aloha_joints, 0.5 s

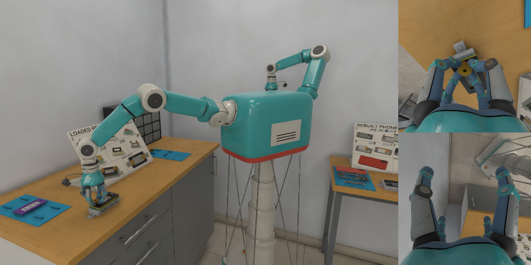R joints -1 147 12 118 -35 71 116, 318 -343 307, 0 0 -100, 0 100 0, 126, tips 0 -73 123, 72 0 123, 0 72 123, -72 0 123. L joints 31 114 -111 64 -14 50 -24, 49 817 50, -1 0 -100, 55 84 0, 19, tips 0 17 122, 16 0 122, 0 -15 122, -16 0 122. Torso joints 513. Base. Camera -872 877 536, 84 -47 -26, -49 -87 -2
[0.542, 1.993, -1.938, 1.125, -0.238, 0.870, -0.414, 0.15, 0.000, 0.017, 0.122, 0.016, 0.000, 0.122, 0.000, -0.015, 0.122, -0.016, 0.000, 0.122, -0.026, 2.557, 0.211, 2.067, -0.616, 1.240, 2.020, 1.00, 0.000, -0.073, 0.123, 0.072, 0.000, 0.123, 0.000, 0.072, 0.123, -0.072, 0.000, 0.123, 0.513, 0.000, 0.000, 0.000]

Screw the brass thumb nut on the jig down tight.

[0.548, 2.002, -1.936, 1.138, -0.253, 0.863, -0.763, 0.03, 0.000, -0.002, 0.110, -0.009, 0.000, 0.105, 0.000, 0.010, 0.105, 0.009, 0.000, 0.104, -0.025, 2.555, 0.208, 2.068, -0.617, 1.240, 2.019, 1.00, 0.000, -0.073, 0.123, 0.072, 0.000, 0.123, 0.000, 0.072, 0.123, -0.072, 0.000, 0.123, 0.514, 0.000, 0.000, 0.000]
